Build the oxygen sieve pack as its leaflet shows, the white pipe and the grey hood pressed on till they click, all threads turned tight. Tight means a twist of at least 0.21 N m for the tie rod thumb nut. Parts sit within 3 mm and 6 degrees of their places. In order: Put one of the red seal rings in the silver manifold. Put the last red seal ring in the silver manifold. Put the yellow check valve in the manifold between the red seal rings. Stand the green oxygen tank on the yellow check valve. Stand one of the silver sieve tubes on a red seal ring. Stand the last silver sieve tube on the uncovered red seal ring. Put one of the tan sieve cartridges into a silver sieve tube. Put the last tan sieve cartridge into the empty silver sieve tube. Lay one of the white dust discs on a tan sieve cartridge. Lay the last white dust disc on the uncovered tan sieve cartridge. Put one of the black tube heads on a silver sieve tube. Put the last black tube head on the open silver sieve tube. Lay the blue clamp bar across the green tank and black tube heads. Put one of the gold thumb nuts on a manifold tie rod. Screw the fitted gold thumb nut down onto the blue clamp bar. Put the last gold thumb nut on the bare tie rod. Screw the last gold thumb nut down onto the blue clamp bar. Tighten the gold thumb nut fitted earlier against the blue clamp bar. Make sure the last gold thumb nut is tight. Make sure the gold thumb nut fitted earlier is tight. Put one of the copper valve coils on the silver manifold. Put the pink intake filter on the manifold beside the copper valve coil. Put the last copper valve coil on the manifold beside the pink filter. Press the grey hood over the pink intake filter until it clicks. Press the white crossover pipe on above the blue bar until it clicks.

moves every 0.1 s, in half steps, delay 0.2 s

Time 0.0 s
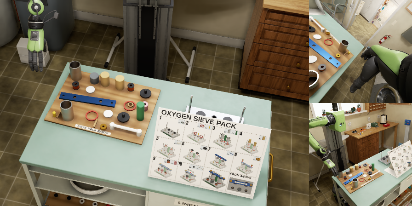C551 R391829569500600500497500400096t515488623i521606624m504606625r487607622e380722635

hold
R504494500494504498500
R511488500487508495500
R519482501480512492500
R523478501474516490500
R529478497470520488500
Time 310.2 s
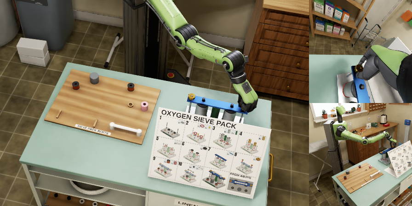C551 R605839518500600500563500423013t513527625i516566625m507544570r490542562e544810590

Rt502496500i499505500
Rt499497500i503503500
Rt491500500i509500500
Rt485505500i514495500
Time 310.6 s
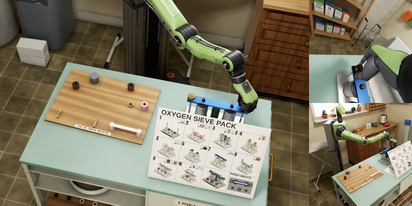C551 R605839518500600500563500423020t515523625i516570625m507544570r490542562e544810590

Rt485508500i514493500
R500500500t492509499i507492499
Rt502510499i500491498
Rt509512499i494488497
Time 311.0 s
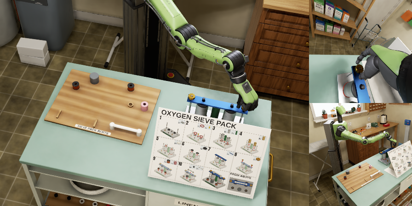C551 R605839518500600500563500423010t498529625i532563625m507544570r490542562e544810590

Rt510512499i493488497
Rt511507500i494491498
Rt511507499i494492497
Rt512507499i494492497
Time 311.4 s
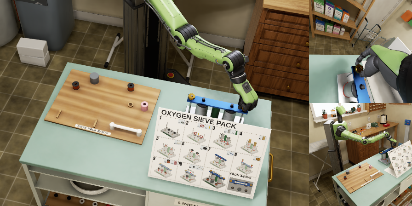C551 R605839518500600500563500423004t501533625i529560625m507544570r490542562e544810590

Rt512508498i493492496
Rt512510497i493491496
Rt513511497i494490496
Rt512512496i495489496
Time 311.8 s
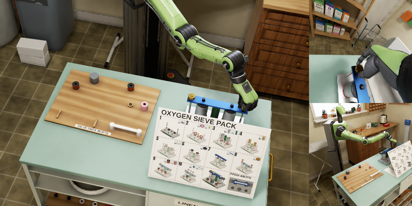C551 R605839518500600500563500423010t506529625i523564625m507544570r490542562e544810590

Rt511513496i496489496
Rt509514496
Rt503499500i497502500
Rt502496500i499505500
